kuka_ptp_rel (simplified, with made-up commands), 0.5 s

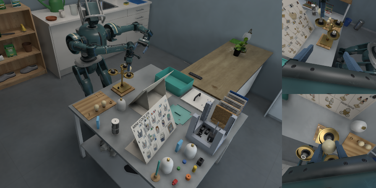R joints 102 7 -91 64 101 -96 -158, 526 -5 278, -2 -1 -100, 59 -81 0, 40. L joints 67 86 -59 111 -41 68 -62, 394 263 309, 14 -81 -57, -99 -17 0, 99. Torso joints 366. Base. Camera 1527 -1063 1193, -48 61 -63, 74 67 8

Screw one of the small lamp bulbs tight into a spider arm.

R: PTP_REL {A1 0.13, A2 0.09, A3 -1.85, A4 0.39, A5 0.90, A6 1.61, A7 -0.50}
R: GRIP(30.5)
L: PTP_REL {A1 0.00, A2 -0.06, A3 0.00, A4 -0.07, A5 -0.02, A6 0.04, A7 0.02}
